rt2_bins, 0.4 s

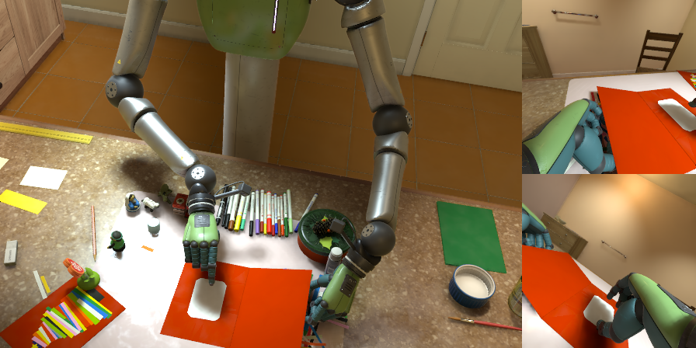R 608 39 788, 55 22 -81, 79 17 59, 26, tips 15 19 125, 15 75 126, 6 44 74, -10 40 66, -21 39 60. L 626 247 764, 2 -64 -77, -100 -5 1, 18, tips 17 -24 106, 17 -70 107, 6 -44 75, -10 -40 66, -21 -39 60. Camera 1286 199 1806, -70 -8 -71, -18 98 8

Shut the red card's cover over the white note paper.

0 123 126 130 124 138 128 187 128 128 128 128 128 128 128 128 128 128 128 128 128 128 128 128 128 128 128 128 128 208 128 128 128 128 128 128 128 128 128 128 128 128 128 128 128
